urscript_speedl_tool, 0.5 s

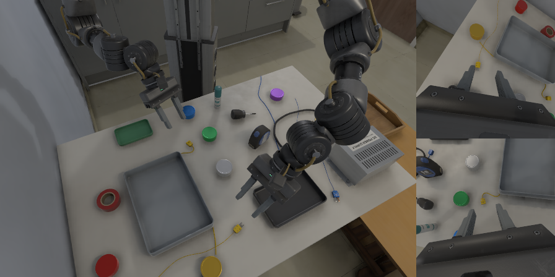R -100 586 494, 39 82 -41, -71 -2 -71, 46. L 102 583 224, -51 79 -34, -63 -8 77, 46. Base. Camera 681, 0 81 59, 100 0 0

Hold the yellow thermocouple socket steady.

speedl(in_tool([-0.010, -0.015, 0.044, 0.01, -0.12, 0.03]), a=5) # right
rq_move(148) # right
speedl(in_tool([-0.020, -0.014, 0.038, 0.13, -0.19, 0.03]), a=5) # left
rq_move(148) # left
set_base([0.000, 0.000, 0.000])
